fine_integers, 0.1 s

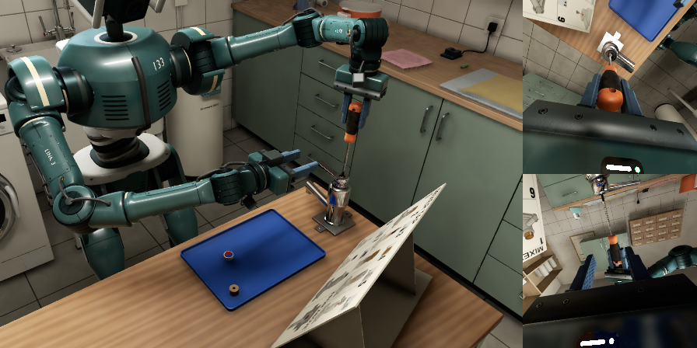R 498 216 256, 2 100 -6, -100 2 0, 50. L 496 371 314, 1 -2 -100, -94 -35 0, 32. Base. Camera 1101 -419 821, -63 53 -57, 62 78 5
49771,21590,25597,-12387,12588,11658,4957,49585,37129,31420,25678,-17908,220,3160,0,0,0

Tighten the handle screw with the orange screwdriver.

49754,21587,25600,-12387,12587,11661,4957,49320,36944,31476,29329,-10851,184,2766,-1,3,0
